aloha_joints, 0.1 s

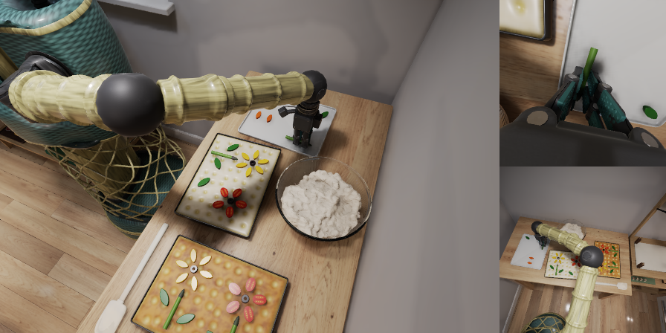R joints 115 20 51 84 -62 -66 64, 844 -55 29, 0 0 -100, 24 97 0, 11. Torso joints 566. Camera 836 -698 802, -15 54 -83, 98 22 -4
[2.005, 0.352, 0.898, 1.474, -1.075, -1.144, 1.113, 0.10, 0.566]

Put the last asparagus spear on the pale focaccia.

[2.052, 0.385, 0.900, 1.515, -1.061, -1.165, 1.108, 0.09, 0.566]
